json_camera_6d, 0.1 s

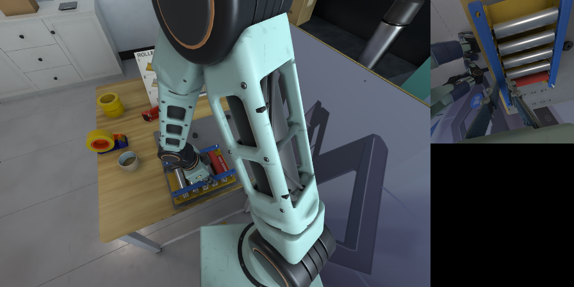R -21 133 685, 31 45 84, -39 -74 55, 19. Camera 735, 0 -60 -80
{"arm": {"position": [-0.021, 0.133, 0.685], "rotation": [-0.866, 0.497, 0.058, -0.389, -0.742, 0.546], "gripper": 0.019}}

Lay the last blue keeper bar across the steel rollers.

{"arm": {"position": [-0.020, 0.136, 0.689], "rotation": [-0.867, 0.495, 0.056, -0.387, -0.740, 0.550], "gripper": 0.011}}
